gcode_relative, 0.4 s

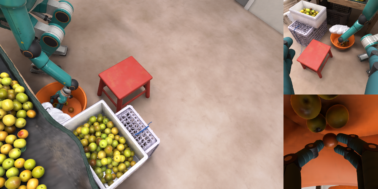R 158 -410 48, -58 -39 -72, 62 -78 -7, 19, tips 0 -20 146, 12 18 147, -12 13 146. L 539 51 740, -27 -81 -52, -94 34 -5, 126, tips 0 75 145, 12 -74 147, -12 -74 147. Camera 624 -918 1241, 8 50 -86, 99 7 14

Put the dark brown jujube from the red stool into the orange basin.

T1 G91 G1 X2.3 Y-1.3 Z2.9 A0.0 B0.0 C0.0 S3.6
T1 M100 (middle) 0.0 -1.5 0.0
